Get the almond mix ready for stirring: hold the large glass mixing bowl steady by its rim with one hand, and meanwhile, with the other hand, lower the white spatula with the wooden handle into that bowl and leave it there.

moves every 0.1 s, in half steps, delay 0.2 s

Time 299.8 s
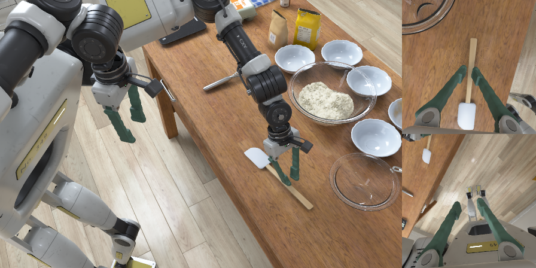C552 R446665383500600500468500405042e410588319 L543761401521593468416500446021e493653480

L479528525499494502500
L487534515
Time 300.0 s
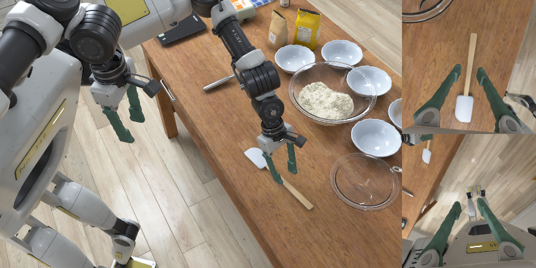C552 R446665383500600500468500405042e410588318 L540761405522592469418500443042e491651485

L494530506
L497522501
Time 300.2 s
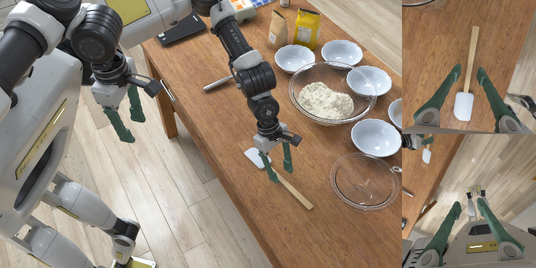C552 R446665383500600500468500405042e410588318 L538765407522593469419500441042e491652487

L497514501
hold
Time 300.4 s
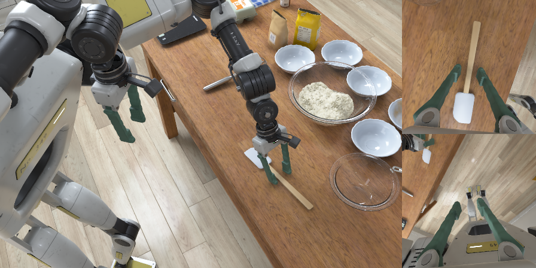C552 R446665383500600500468500405042e410588318 L537767408522593469419499442042e491654488

hold
L499508502502500501490
